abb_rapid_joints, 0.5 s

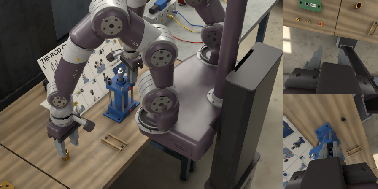R joints -13 32 35 103 1 11 123, 379 -115 172, -1 0 -100, -93 37 1, 16. L joints 45 2 34 118 0 26 -45, 256 386 302, 0 0 -100, 0 -100 0, 46. Torso joints 885. Base. Camera -432 974 1321, 42 -60 -67, -82 -57 0
T_ROB_R: MoveAbsJ [-12.7,31.7,34.8,102.7,1.1,11.1,123.3], vmax, fine, tool0;
T_ROB_R: g_MoveTo 16.0;
T_ROB_L: MoveAbsJ [45.2,1.5,34.4,118.2,0.1,25.5,-45.4], vmax, fine, tool0;
T_ROB_L: g_MoveTo 46.0;
Set_torso [884.8];
Set_base [0.0,0.0,0.0];

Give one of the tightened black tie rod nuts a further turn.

T_ROB_R: MoveAbsJ [-12.7,31.7,34.8,102.7,0.8,11.1,124.0], vmax, fine, tool0;
T_ROB_R: g_MoveTo 31.0;
Set_base [-0.2,-0.2,0.0];
